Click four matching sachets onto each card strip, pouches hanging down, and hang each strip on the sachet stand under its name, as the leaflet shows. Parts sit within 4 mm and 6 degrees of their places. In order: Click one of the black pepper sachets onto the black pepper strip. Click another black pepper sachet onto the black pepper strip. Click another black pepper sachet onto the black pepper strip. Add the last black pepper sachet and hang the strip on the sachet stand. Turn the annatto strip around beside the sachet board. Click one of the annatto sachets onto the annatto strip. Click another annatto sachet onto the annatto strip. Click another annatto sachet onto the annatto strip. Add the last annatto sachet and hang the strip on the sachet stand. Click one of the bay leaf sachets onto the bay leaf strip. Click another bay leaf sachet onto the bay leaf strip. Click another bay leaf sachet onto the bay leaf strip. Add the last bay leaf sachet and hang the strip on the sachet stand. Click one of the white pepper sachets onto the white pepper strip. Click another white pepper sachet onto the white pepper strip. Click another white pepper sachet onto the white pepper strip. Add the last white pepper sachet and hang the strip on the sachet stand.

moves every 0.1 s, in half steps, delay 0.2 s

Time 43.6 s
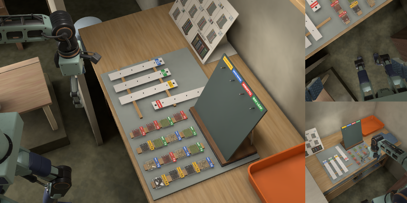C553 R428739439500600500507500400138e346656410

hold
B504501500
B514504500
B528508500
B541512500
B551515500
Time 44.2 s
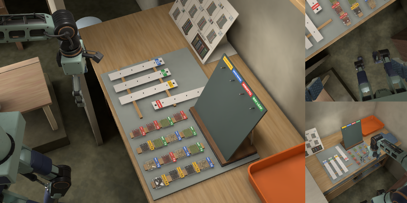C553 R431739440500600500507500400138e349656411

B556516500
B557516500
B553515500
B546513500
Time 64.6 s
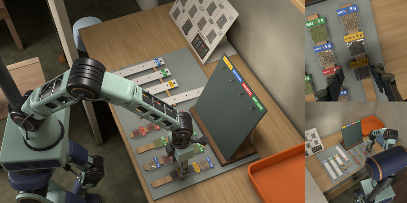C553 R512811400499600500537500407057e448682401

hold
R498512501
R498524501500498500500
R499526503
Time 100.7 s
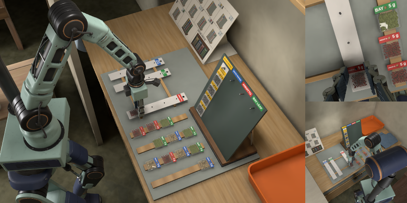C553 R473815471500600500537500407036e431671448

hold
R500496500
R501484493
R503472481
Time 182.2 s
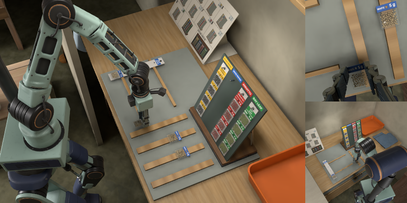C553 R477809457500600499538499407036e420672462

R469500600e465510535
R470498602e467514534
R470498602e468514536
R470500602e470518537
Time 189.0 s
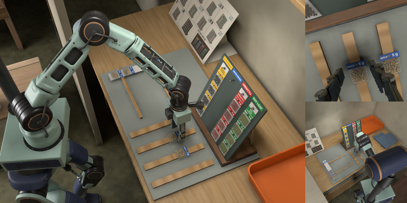C553 R513813441500600500537500407057e446688458

R500512500
hold
hold
R500500500500500500474
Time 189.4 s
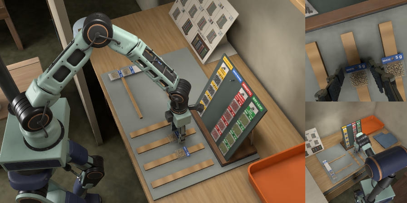C553 R513817441500600500538500407057e448690458

hold
hold
hold
hold
hold
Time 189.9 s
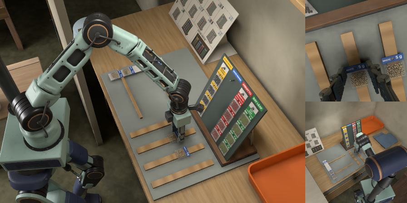C553 R513817441500600500538500407045e448690458

R499498503
R494486516
R484472533e470484522
R470472561
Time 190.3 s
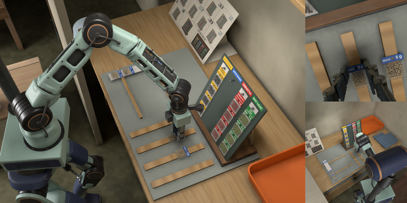C553 R513816441500600500538500407036e448690458

R460480585
R456484595
R452488597
R453492599500500500500
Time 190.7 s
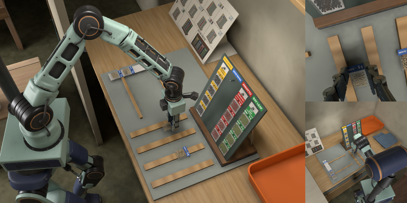C553 R507811454500600500538500407036e440685464

R453494599e453498542
R455496598e454502540
R454496596e456504534
R454496596e458506533
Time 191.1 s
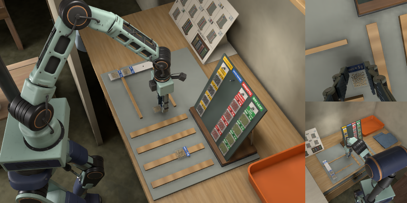C553 R497809475501600500538500407036e429683473

R453496599
R455500598
R455500598
R456500600
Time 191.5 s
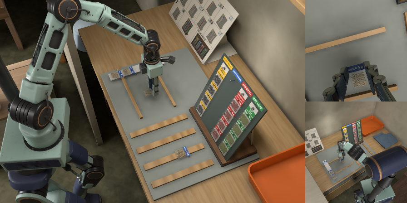C553 R487808497501600500538499407036e419685481

R456502600e465524535
R456504600e466528537
R462508593502500499500e475530533
R473512575
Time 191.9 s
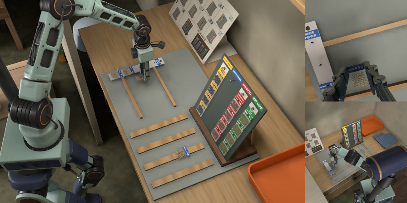C553 R478808519501600500538499407036e411689488

R487516551
R496512526
hold
hold
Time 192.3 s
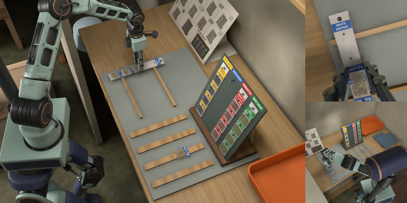C553 R472810536501600500538499407036e408696495

hold
R511502504
R521506508499502503500
R520508507
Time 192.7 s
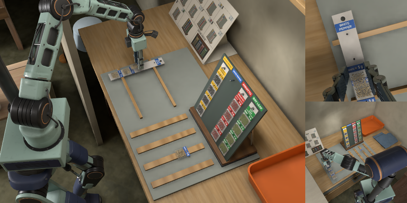C553 R472811537501600500538500407036e408696495

R512508503
R505508502
R505512502
R504514500
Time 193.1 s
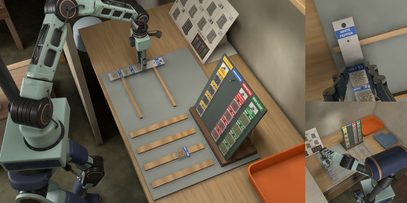C553 R476812538500600500537500407036e412699496

R502516499
R500522500
R500528500
R500528500
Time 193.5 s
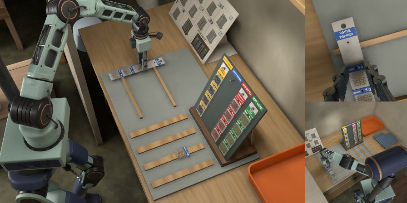C553 R476815538500600500537500407036e413701496

R498524501
R498508501
R500492500
R500490500
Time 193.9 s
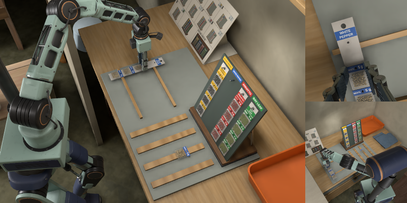C553 R476815538500600500537500407036e413701497

hold
hold
R500498500
hold
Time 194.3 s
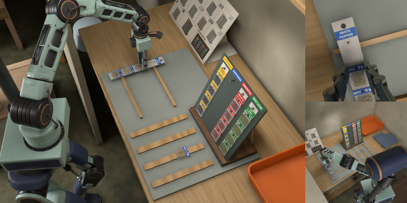C553 R476814538500600500537500407036e413700496

hold
hold
R487504495
R476506491
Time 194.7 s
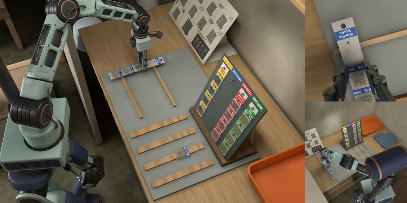C553 R476813538500600500537500407036e413700496

R482504493
R495502498498500501521
hold
hold
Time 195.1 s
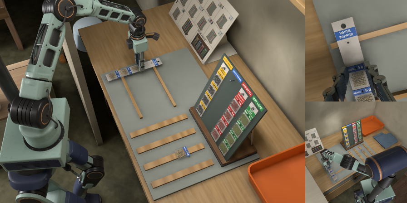C553 R473814537500600500537500407036e411698496

hold
R501498497e494500502
R505484487e494490496
R510470474
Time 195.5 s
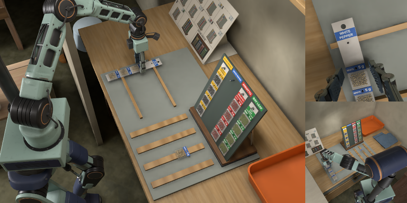C553 R473814537500600499537500407057e411699496

R526468443
R536478417
R540486406
R541490404500500500500
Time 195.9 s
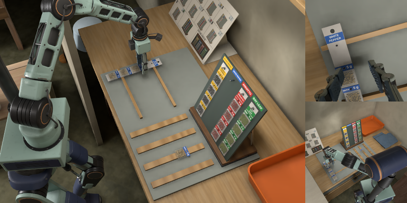C553 R477809527500600500537500407057e411694493

R541494404e526478469
R543496403e527484471
R543498403e530486469
R543498403
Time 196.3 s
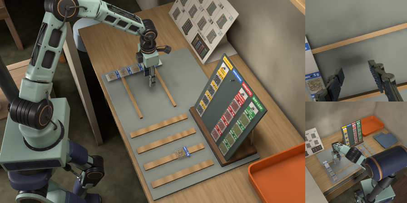C553 R486807506500600500537500407057e417687485

R541500404
R541500404
R541500404
R541502404e537498469
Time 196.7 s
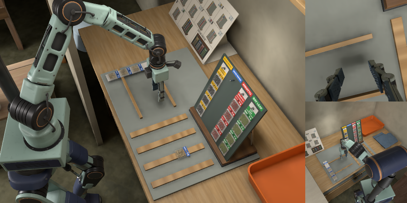C553 R495807485500600500537500407057e424684477

R541502404e537502471
R543502403e540504465
R543504403e542506462
R539504405e542508462
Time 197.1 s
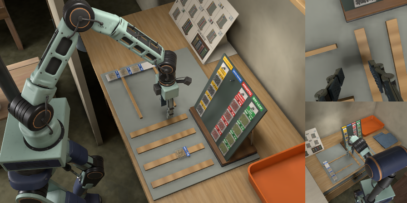C553 R503807463499600500537500407057e433684469

R541504404e542510462
R542506406e542514460
R541508404e543518458
R539510409e541520458
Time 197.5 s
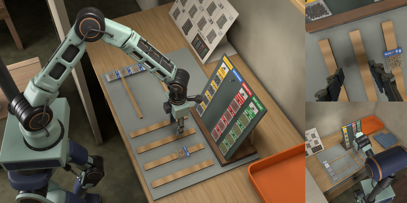C553 R512808442499600500537500407057e443685460

R531512430e534518468
R519514453e524516479
R510508478499500498500e510508489
R504502494e503502497
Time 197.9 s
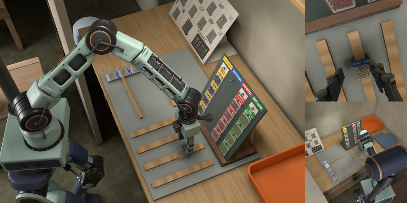C553 R519810424499600500537500407057e452690451

Re499498503
R500500500
R500504500
R500512500
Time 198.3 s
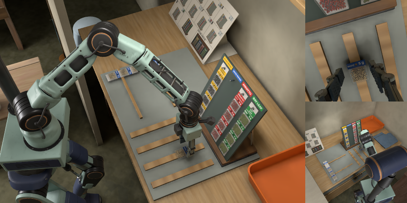C553 R520811422500600500537500407057e454691450

R500522500500498500500
R500524500
R500520500
R500512500
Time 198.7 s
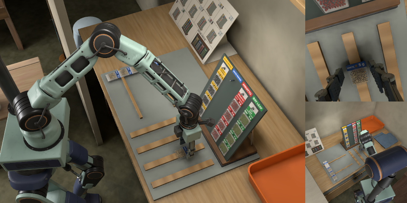C553 R520814422500600500538500407057e455692450

hold
hold
R500500500500500500474
hold
hold
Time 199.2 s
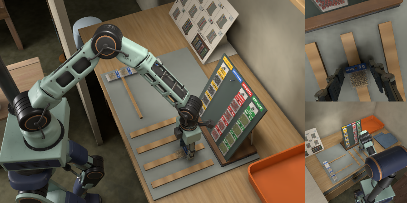C553 R520816422500600500538500407057e456694450

hold
hold
hold
R499498503
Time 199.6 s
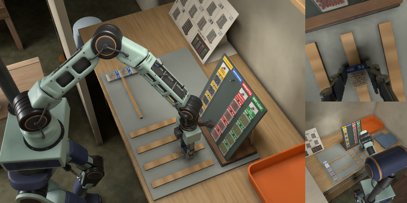C553 R520816422500600500538500407042e456694450

R494486516
R488474533
R479474562
R469480585e456478545
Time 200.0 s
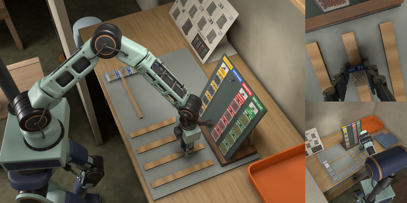C553 R520815423500600500538500407036e455693450

R465486596e455484552
R464488598e457486547
R465492600e457488542
R467494599e459494542
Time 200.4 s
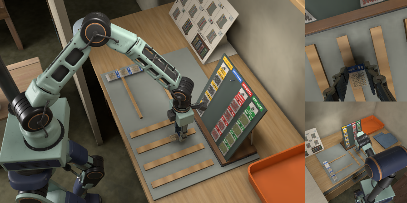C553 R514811440500600499538499407036e446688459

R465494600e461496541
R464496598e462498538
R464496598e461500536
R466498598e463504536
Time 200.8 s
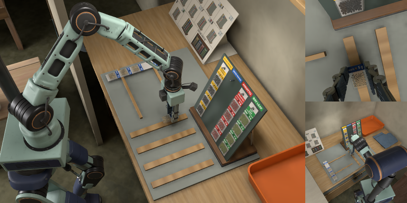C553 R507809462500600499538499407036e437686469

R465498600e466508537
R465498600e466510537
R465498600e468512536
R466498598e470516532
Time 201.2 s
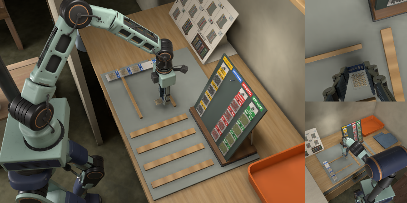C553 R499808484500600499538499407036e428687477

R467500599e473520533
R466500602e473522533
R467502599e476526534
R468504597
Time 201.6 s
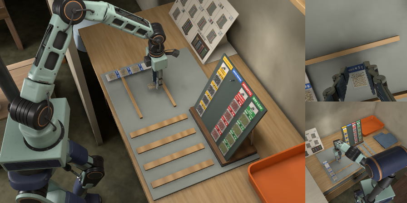C553 R492808506500600499538499407036e421691485

R468506599
R471508595
R482512575
R492514551
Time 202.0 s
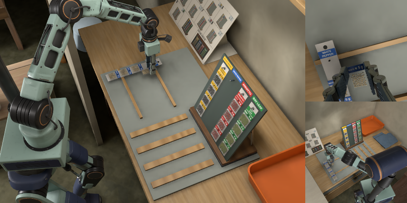C553 R485809529500600499538499407036e417697493

R498510525
hold
hold
hold
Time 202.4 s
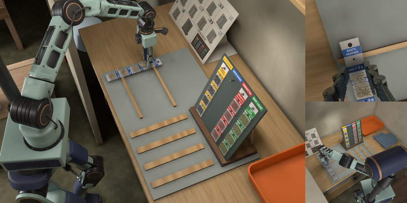C553 R483811541500600499538499407036e417704497

R511504504
R518508507
R518508507
R512506503
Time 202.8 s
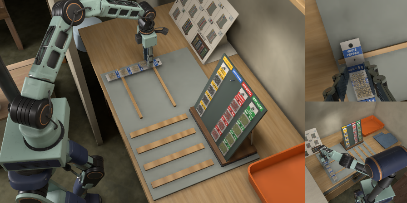C553 R483811541500600500538500407036e417704497

R507508501
R505512502
R503514501
R502516499
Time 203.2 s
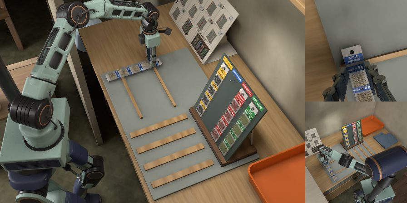C553 R486813542500600500538500407036e420707497

R500524500
R500526500
R499528498
R499526498
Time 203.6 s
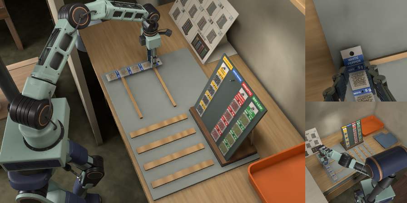C553 R487815542500600500538500408036e421709498

R500510500e493506505
R500494500
R500490500
hold
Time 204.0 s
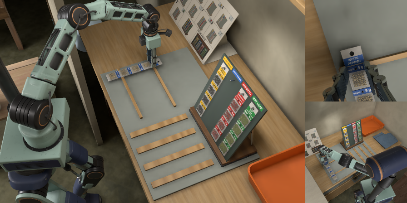C553 R487815542500600500538500408036e421709498

hold
hold
hold
R505478491
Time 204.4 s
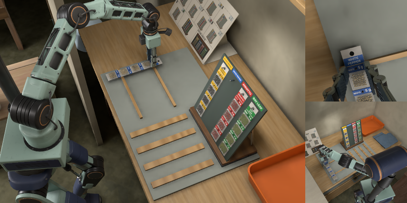C553 R487814542500600500538500407036e420708498

R510458483502502499500
R522442460503504492500
R533440440503506488500
R538442427507508480500
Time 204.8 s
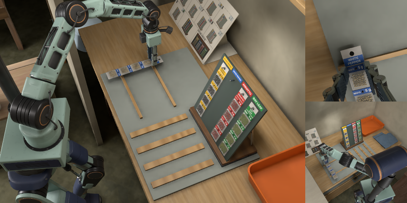C553 R488808540502600501537500407036e420705496

R545446422509510475500e460430463
R544448420508510473500
R546450419507510471500
R547454417507510471500
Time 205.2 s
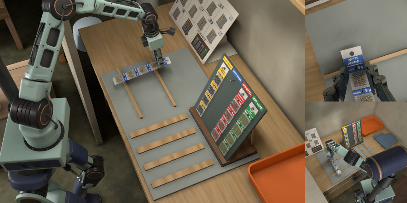C553 R497795523518598506531501405036e413690488

R548456418505508472500
R548456420505506472500
R548456420507504471500
R549458418507502471500
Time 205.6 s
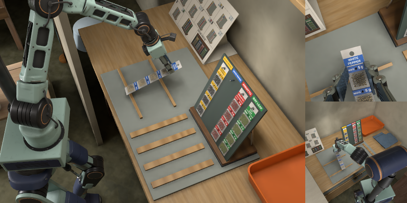C553 R507785505540591510525499403036e407677478

R550460420506500473500
R546466430505498476500
R539472444505498481500
R534476448505498482500
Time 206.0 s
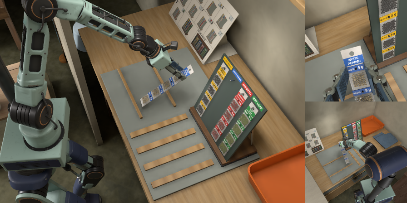C553 R518776487558580514524499403036e408668464

R532478453504498485500
R529478457503496486500
R525480463503496488500
R525480463505496487500
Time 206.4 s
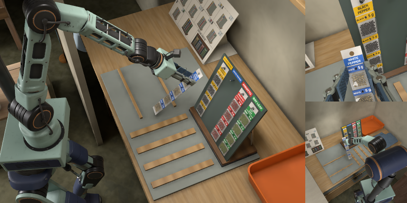C553 R525771476568571517526499403036e414663447

R531478456506494484500e522498436
R537474449505494482500e518500442
R541474448507494482500e519502448
R548474440508492479500e525508448
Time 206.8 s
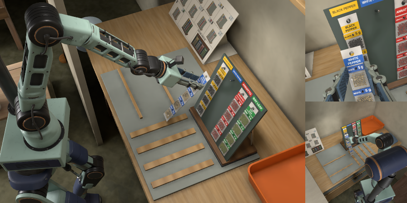C553 R531767467575563522529499404036e419662433

R555474435508490479500e532512443
R552480449507490482500e535516454
R544490470506492484500e536518472
R526500489e525512487
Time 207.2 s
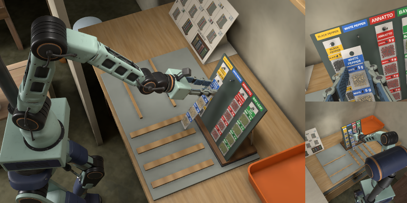C553 R542761453582549529534499406036e424663421

R509500496e509504496
hold
hold
hold
